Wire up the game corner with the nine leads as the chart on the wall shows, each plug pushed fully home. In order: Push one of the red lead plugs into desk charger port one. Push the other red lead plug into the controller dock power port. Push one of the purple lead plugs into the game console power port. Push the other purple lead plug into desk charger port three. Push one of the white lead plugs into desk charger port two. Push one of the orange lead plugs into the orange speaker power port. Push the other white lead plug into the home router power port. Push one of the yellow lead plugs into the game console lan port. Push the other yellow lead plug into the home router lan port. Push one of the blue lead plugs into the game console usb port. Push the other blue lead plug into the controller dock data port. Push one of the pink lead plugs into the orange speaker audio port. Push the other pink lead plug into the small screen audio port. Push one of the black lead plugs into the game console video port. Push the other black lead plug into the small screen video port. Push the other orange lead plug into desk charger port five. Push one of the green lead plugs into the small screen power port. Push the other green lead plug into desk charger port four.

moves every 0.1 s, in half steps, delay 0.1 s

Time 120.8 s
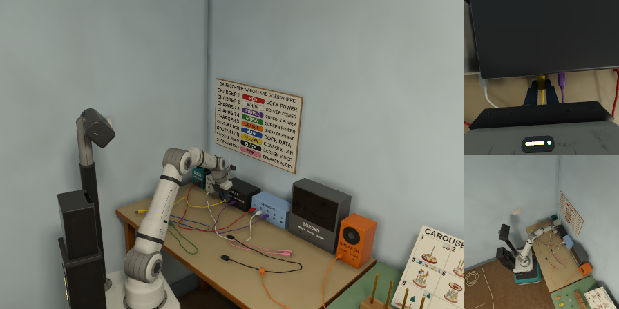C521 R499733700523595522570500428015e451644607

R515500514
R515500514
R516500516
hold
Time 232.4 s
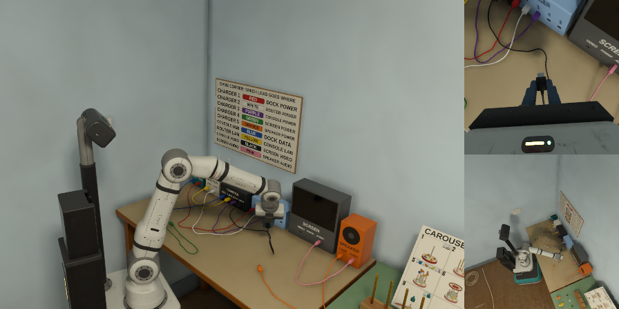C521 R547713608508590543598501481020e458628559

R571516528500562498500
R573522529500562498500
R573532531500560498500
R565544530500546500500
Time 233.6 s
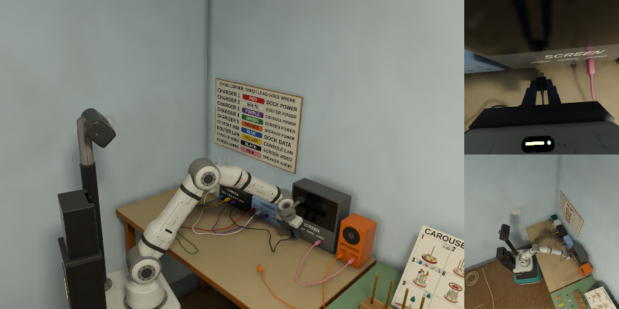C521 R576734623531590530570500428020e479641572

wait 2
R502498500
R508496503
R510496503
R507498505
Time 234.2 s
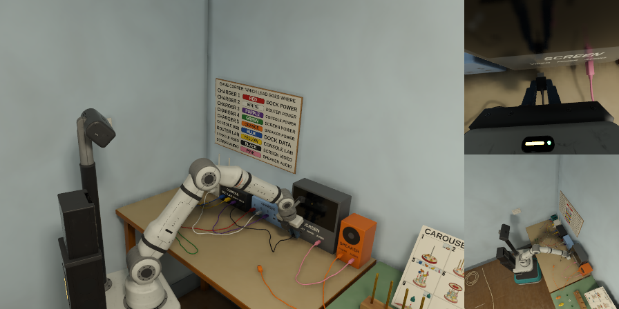C521 R577733623531590530570500428020e480641573

R507498507
R509498509
R509500507
R507500507
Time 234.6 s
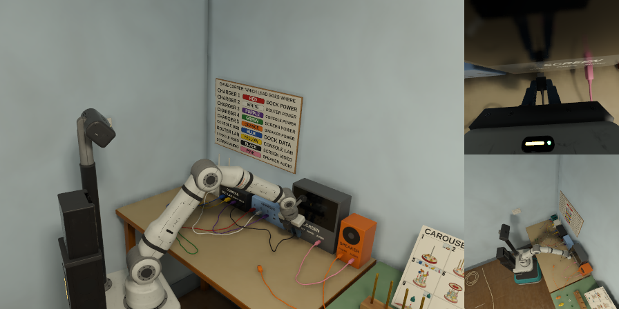C521 R579733625531590530570500428020e481642574

R507500507
R507500507
R509500509
R511500511
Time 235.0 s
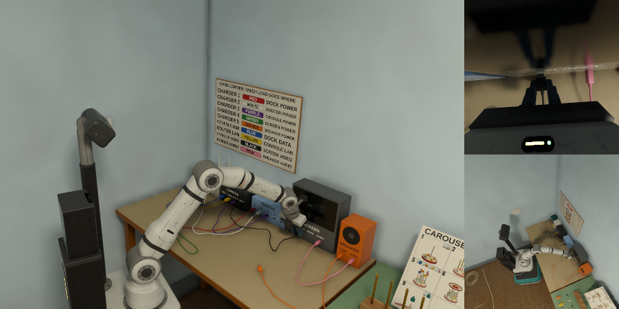C521 R580733626531590530570500428020e483644574

R513500512502500498500
R515500514
R515500514
R515500514
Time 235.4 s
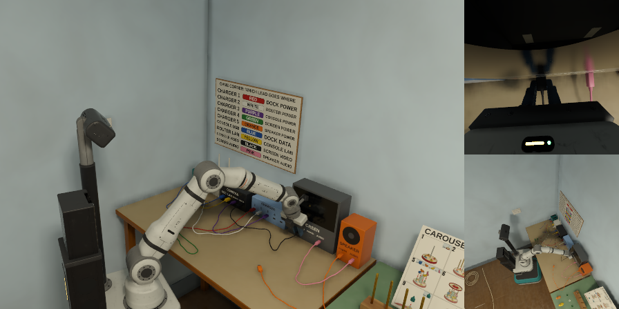C521 R581733627530591530570500429020e484645575

R516500516
hold
R504502502502500496500
hold
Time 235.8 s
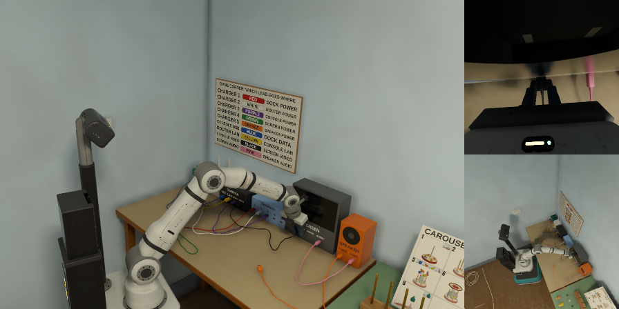C521 R581733627529591529570500428020e484645575

hold
hold
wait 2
R500500500502500498500
R498500498
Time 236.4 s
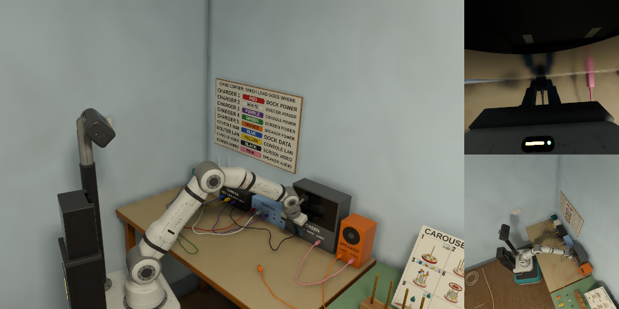C521 R581733627530591530570500428020e483644575

hold
hold
R496498496500500500510
R496498496500500500509
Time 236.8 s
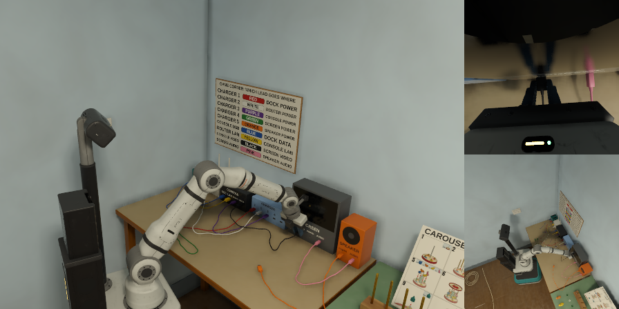C521 R581733627531590531570500428020e483644575

hold
hold
R500500500
hold
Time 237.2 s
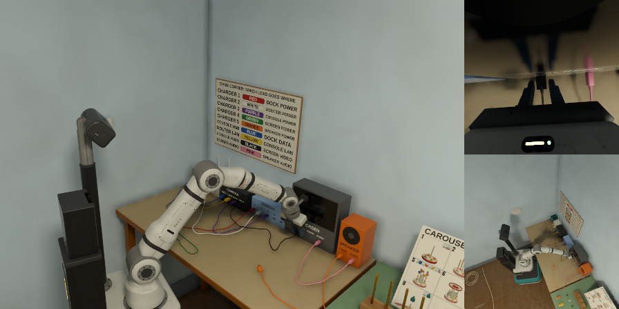C521 R580733627531590531570500428029e483644574

R493486493
R482460482500498500500
R466446462500492500500
R450454442500480500500
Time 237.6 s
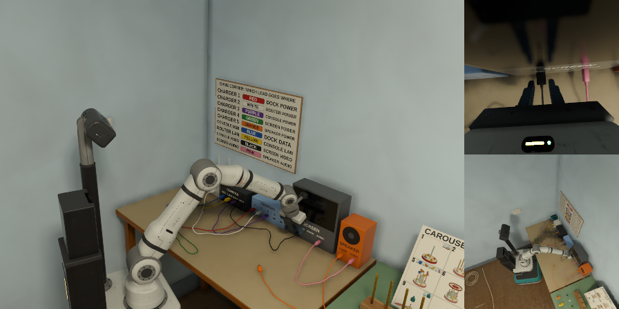C521 R577727623531590531572500430029e478639571

R438472424500470500500
R433488414500462500500
R432498410498456500500
R432502410498454500500
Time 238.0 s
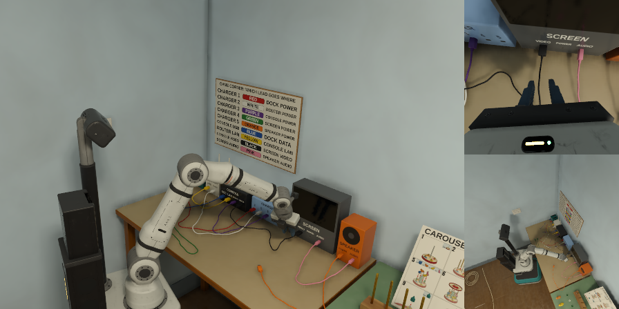C521 R563723605522590538587499451029e467632561

R432502410500454500500
R432502408500456500500
R430502407500456500500
R430502407498454500500
